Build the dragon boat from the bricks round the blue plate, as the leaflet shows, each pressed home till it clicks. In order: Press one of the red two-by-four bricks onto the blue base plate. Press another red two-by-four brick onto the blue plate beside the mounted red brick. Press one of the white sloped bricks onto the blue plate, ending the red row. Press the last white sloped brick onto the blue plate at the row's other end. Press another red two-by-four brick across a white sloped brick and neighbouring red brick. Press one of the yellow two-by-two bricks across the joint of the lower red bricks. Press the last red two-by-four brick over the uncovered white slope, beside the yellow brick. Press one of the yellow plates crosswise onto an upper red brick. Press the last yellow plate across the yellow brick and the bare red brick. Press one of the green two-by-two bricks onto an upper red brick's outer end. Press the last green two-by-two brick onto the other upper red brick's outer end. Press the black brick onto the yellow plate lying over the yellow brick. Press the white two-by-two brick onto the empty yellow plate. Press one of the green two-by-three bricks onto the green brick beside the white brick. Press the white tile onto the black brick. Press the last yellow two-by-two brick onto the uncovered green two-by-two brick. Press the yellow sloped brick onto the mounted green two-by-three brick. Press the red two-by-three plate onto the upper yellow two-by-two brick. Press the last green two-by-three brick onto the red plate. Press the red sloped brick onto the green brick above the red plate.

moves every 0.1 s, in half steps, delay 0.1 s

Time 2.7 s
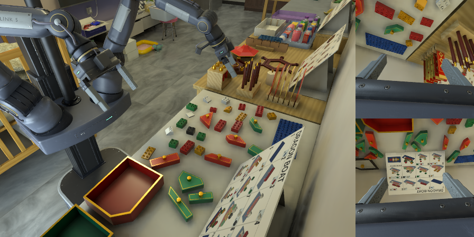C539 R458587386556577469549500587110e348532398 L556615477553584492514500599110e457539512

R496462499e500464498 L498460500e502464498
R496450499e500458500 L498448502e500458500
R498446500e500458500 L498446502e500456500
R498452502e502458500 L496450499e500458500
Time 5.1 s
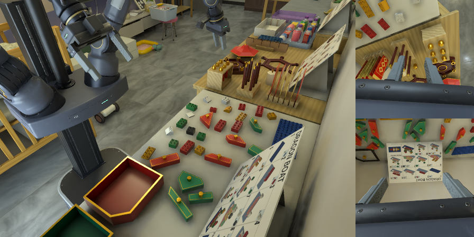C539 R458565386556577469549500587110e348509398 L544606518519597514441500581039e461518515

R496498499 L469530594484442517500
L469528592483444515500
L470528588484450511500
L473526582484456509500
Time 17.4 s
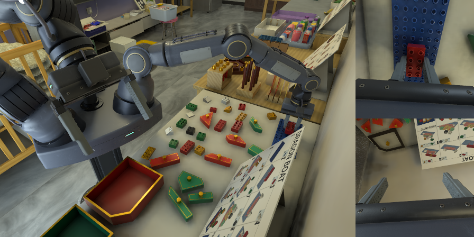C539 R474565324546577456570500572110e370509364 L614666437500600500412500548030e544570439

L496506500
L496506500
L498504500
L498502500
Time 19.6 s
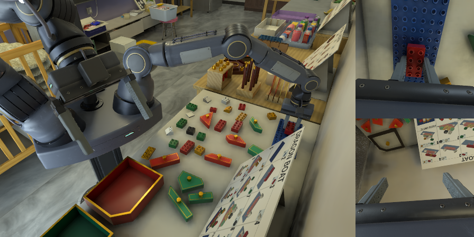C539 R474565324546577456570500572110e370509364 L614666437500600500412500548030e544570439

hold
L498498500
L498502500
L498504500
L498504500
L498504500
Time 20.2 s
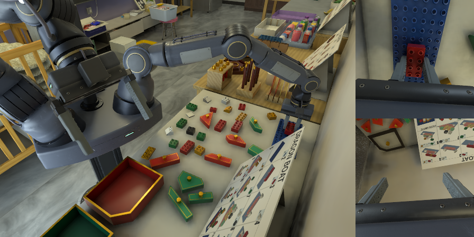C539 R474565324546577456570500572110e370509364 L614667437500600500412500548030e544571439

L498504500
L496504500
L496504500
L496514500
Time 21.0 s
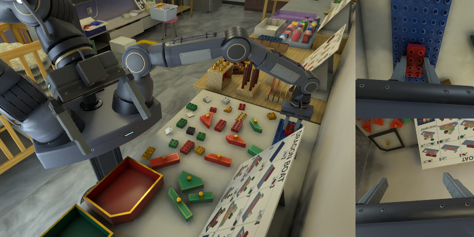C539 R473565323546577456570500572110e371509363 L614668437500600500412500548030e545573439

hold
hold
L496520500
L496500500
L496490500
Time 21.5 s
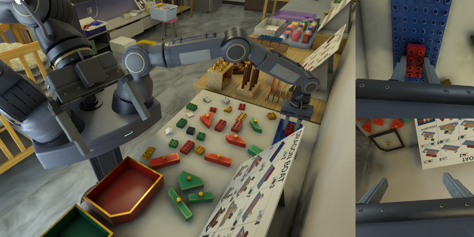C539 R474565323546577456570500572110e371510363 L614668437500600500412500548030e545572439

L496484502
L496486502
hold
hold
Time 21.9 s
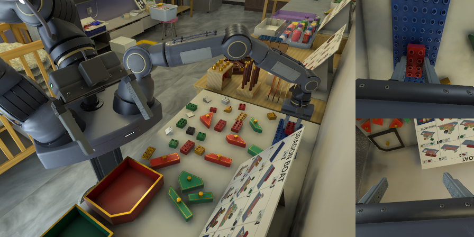C539 R474565324546577456570500572110e370509364 L614666437500600500412500548030e544570439

hold
L498498500
L498502500
L498504500
L496504500
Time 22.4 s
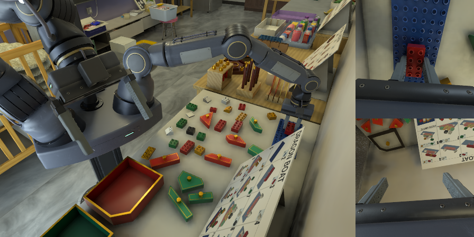C539 R474565324546577456570500572110e370509364 L614667437500600500412500548030e544571439

L496504500
L498504500
L498502500
L496504500
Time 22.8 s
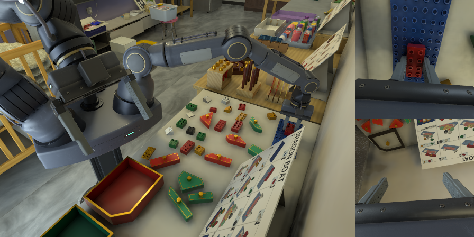C539 R474565324546577456570500572110e370509364 L614668437500600500412500548030e545571439

L496514500
L496526500
L496534500
L496538500
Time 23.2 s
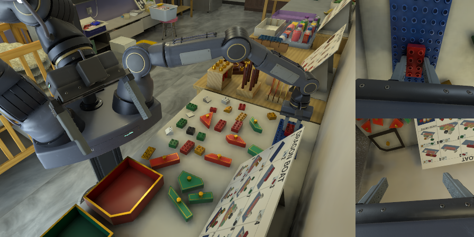C539 R474565324546577456570500572110e371509363 L614669437501600500412501548030e545573439

L496538500
hold
hold
L496518500
L496500500500500502514
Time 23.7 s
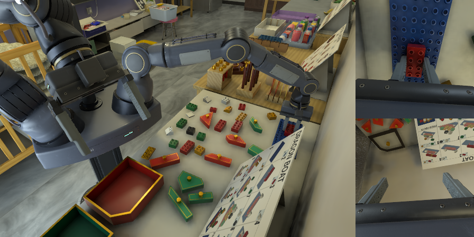C539 R474565323546577456570500572110e371509363 L614669437501600500412501548030e545573439

L496496500
hold
hold
hold
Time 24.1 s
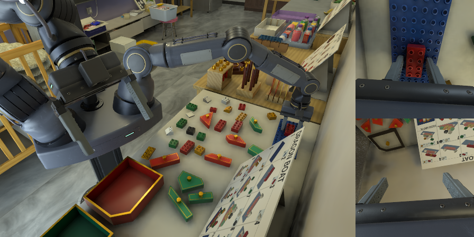C539 R474565324546577456570500572110e371510364 L614669437500600500412500548044e545572439

hold
hold
L498474500
L496450500
L488434501
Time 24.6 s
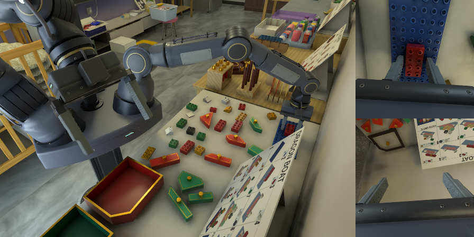C539 R474565324546577456570500572110e370509364 L614665437500600500412500548044e544568439

L474432504500502500495
L446450507500504500500
L421474513500504500500
L399488514500504500500
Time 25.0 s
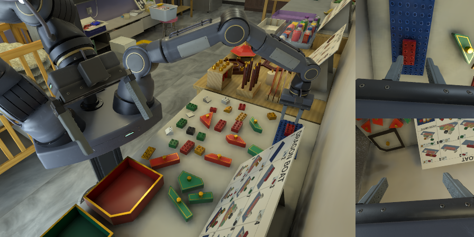C539 R474565324546577456570500572110e370509364 L606654438500600500413500550044e538551440

L383494517500506500500
L375498518
L375500518500504502500
L383500517500506502500
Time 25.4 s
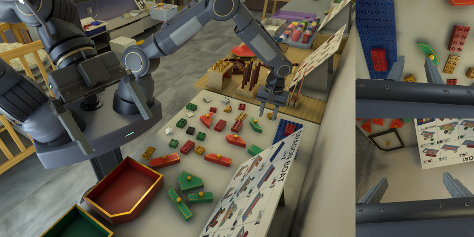C539 R474565324546577456570500572110e371509364 L581653442501600500415501553039e527534443

L397500514
L421500511500502502500
L446500507
L472500506
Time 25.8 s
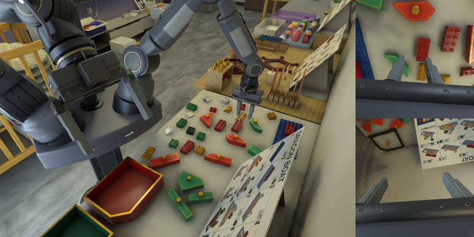C539 R474565324546577456570500572110e371509363 L562653445500600499416501555039e521527446

hold
hold
L498498500
L498500502500500500496
L498514506
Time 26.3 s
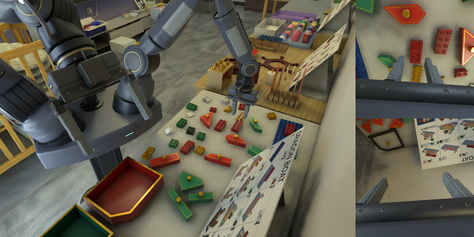C539 R474565324546577456570500572110e371509363 L560653445500600500416500555039e520527446

L499530510500498500500
L501540510500496500500
L498542506
L498542502500498498500
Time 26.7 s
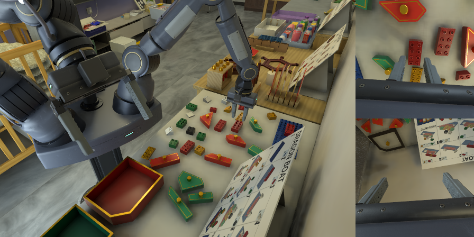C539 R474565324546577456570500572110e371509363 L560660447500600500416500553035e526532446

L498542502
L498534500
L498526500
L498514500
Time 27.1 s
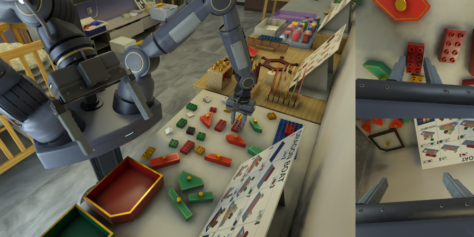C539 R474565324546577456570500572110e371509363 L560669447500600500415500553035e530538445

L498504500
hold
L498498500500500500465
hold
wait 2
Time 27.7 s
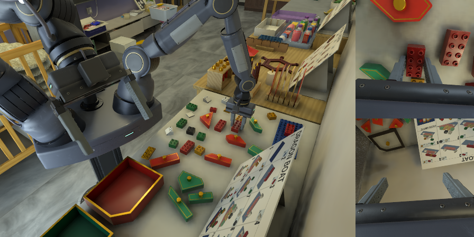C539 R474565324546577456570500572110e371509363 L560670447500600500415500553035e531539445

hold
hold
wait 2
L498474500e486482507
L500448500
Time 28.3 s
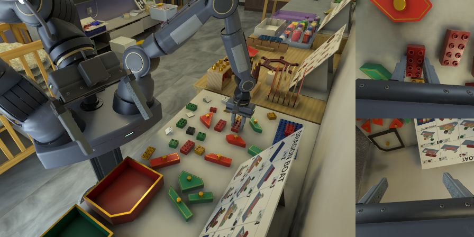C539 R474565324546577456570500572110e371509363 L560670447500600500415500553030e530537446

L504428498
L513424491500498500500
L543440477
L572464462500498500500
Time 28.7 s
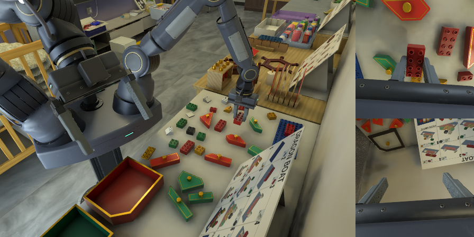C539 R474565324546577456570500572110e371509363 L563655445501600500415501552030e523529445

L595486450500498500500
L607498443500496500500
L613504441500496500500
L613506441500496498500
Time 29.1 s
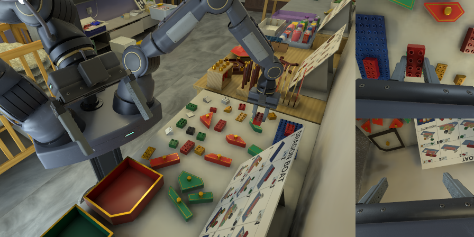C539 R474565323546577456570500572110e371509363 L585652434499600500413499550030e531540437

L597514450
L580526459500498498500
L549534475
L521536491
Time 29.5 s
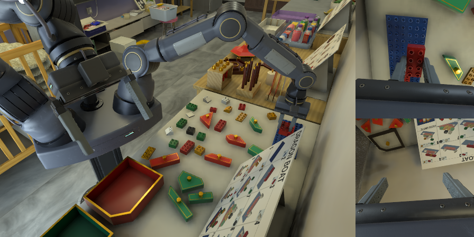C539 R474565324546577456570500572110e370509364 L604657423499600500413499549030e539558431

L506522498
hold
hold
hold
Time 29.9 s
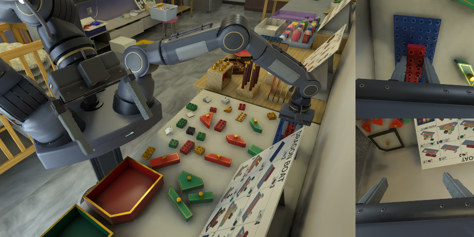C539 R474565324546577456570500572110e370509364 L606661423500600500413500549030e540560431

L498504500
L500512500
L500514500
L498514500
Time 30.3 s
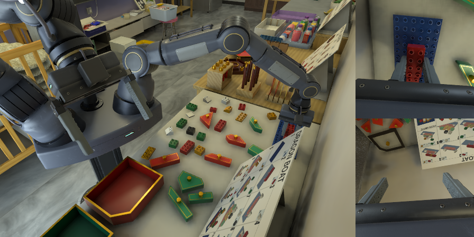C539 R474565324546577456570500572110e370509364 L606664423500600500413500549030e541562431

L498512500
L498512502
L498508502
L498504500
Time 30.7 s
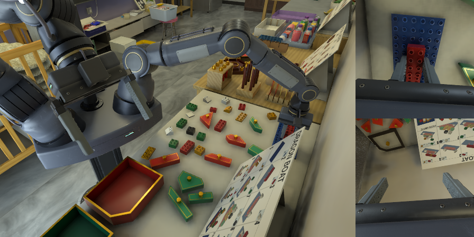C539 R474565324546577456570500572110e370509364 L606667423500600500413500548030e541564431

L498502500
L498502500
L498502500
L498502500
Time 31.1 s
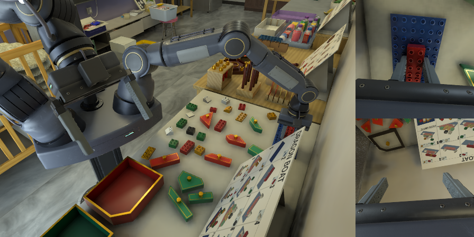C539 R474565324546577456570500572110e370509364 L606668423500600500413500549030e541565431

L498510500
L498518500
L498524500
L498530500
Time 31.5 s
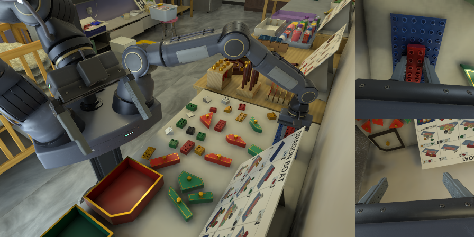C539 R474565324546577456570500572110e371509363 L606668423500600500413500549030e542566431

hold
hold
hold
L496512502
L496500502500500500514
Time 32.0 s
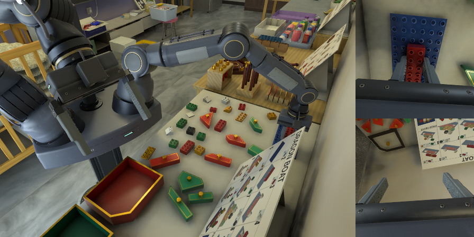C539 R474565323546577456570500572110e371510363 L606669423500600500413500549030e542566431

L496496500
hold
hold
hold
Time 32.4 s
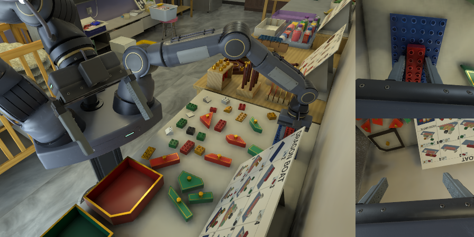C539 R474565324546577456570500572110e370510364 L606669423500600500413500549044e542566431

hold
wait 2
L498476500
L496452502500502500500
L491432509500512500500
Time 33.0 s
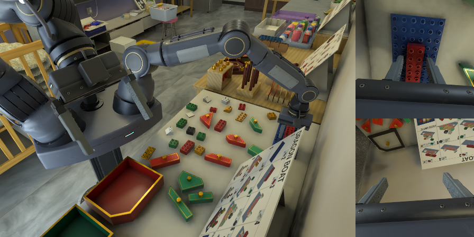C539 R474565324546577456570500572110e370509364 L606664423500600500413500549044e541562431

L477430521500524500495
L457450543500534500500
L438474564500540500500
L425490579500548500500
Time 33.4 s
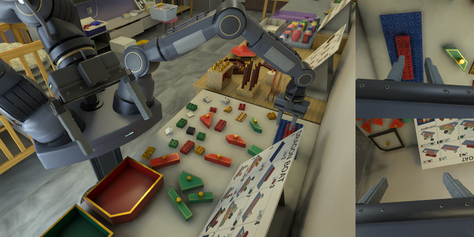C539 R474565324546577456570500572110e370509364 L598653432500600500427500568039e535547437

L415496587500556500500
L411498592500560500500
L411498590500562502500
L411498590500564502500
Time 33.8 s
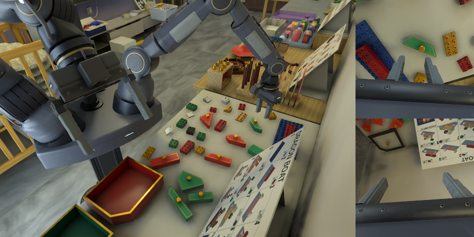C539 R474565324546577456570500572110e371509364 L580653451501600500463500593039e528535452

L411498592500564500500
L411498592502564500500
L411498590502564502500
L411498592500564502500
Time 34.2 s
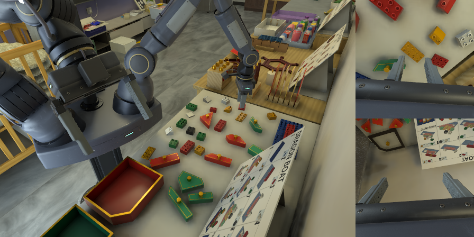C539 R474565324546577456570500572110e371509363 L561653471500600500511500599039e519528466

L411500592500562500500
L413500589500558500500
L413498589500556500500
L419496583500550500500
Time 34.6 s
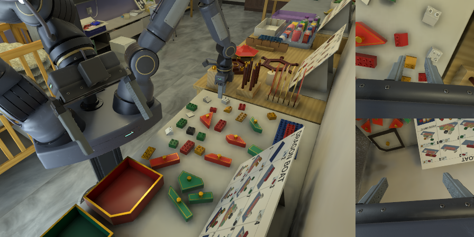C539 R474565324546577456570500572110e371510363 L542653491500600500553500585039e510524478

L428498572502540500500
L447498555502526502500
L466498536500514502500
L481500517500506500500e487500515
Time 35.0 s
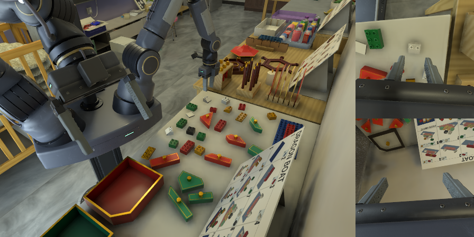C539 R474565324546577456570500572110e371510363 L531653503500600500570500572039e504523484

hold
hold
L500498500
hold
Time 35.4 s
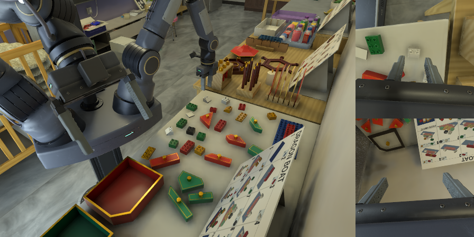C539 R474565324546577456570500572110e371510363 L530653504500600500570500571039e503523485

hold
hold
L498500502
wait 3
L502518492
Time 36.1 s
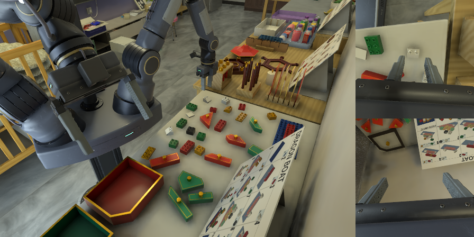C539 R474565324546577456570500572110e371510363 L530653504500600500570500571039e503523485

L505542488500498500500
L505560490
L504564494500498500500
L500552498
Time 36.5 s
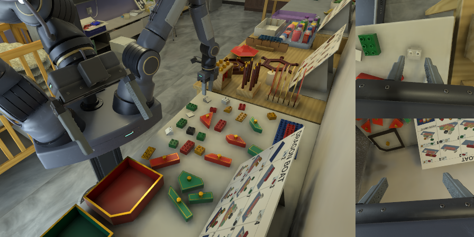C539 R474565324546577456570500572110e371510363 L531663502500600500569500572039e511532490

L498536498
L498518500
L498504500
hold
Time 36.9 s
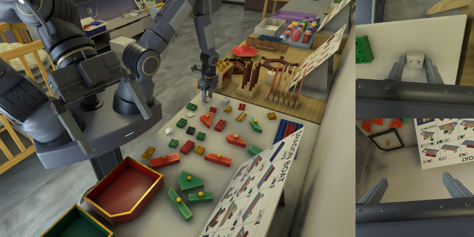C539 R474565324546577456570500572110e371510363 L532670502500600500569500572039e514536492

L498498498500500500461
hold
L498498500
hold
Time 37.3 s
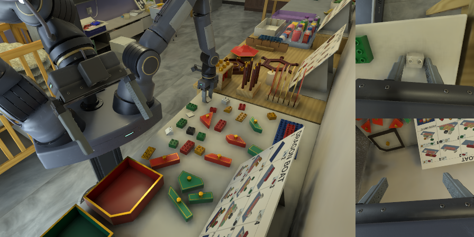C539 R474565324546577456570500572110e371510363 L532670502500600500569500572039e514536491

hold
hold
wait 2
L498478500
L498454500
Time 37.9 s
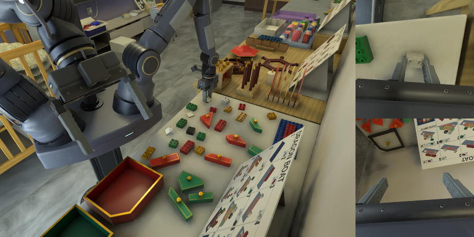C539 R474565324546577456570500572110e371510363 L532670502500600500569500572030e513535491

L500432496500508500500
L507424488500516500500
L526436466500522500500
L543458443500524500500
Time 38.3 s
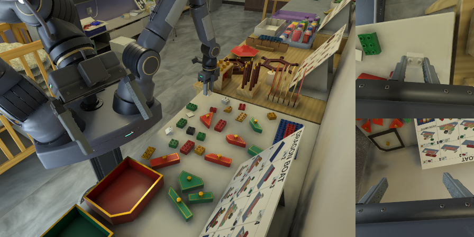C539 R474565324546577456570500572110e371510363 L533656500500600500575500567030e506524484

L559480422500530500500
L569494412500534500500
L572500405500538500500
L574500403498540500500
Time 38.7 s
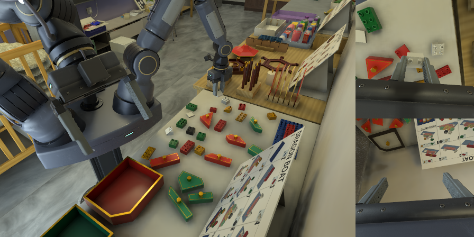C539 R474565324546577456570500572110e371510363 L547652482499600501588500547030e511525476

L572500403498540500500
L574502401500542498500
L574502403500542498500
L574500405500542498500
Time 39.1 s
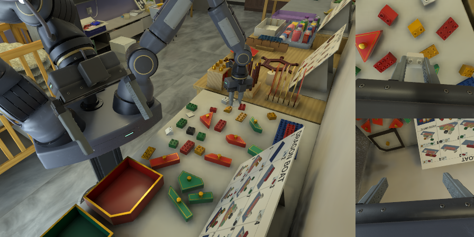C539 R474565324546577456570500572110e371510363 L563653461500600501598500518030e521531470

L574500403500542498500
L572500403500540500500
L572500405498538500500
L573500407498538498500
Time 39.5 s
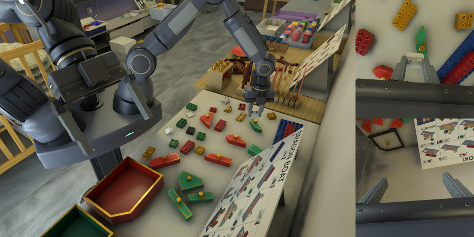C539 R474565324546577456570500572110e371510363 L580653440499600501599501487030e531540462

L572500405500538498500
L571502408500534498500
L559516420500528498500
L548528437500524498500
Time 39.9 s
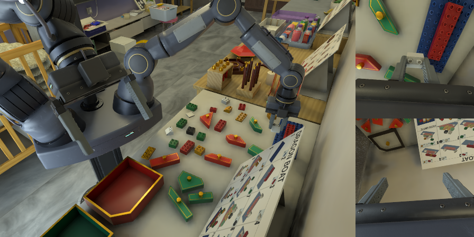C539 R474565324546577456570500572110e370510364 L595654419500600500592500461030e540554451

L528532464500514498500
L509530487498508498500
L500518498
hold
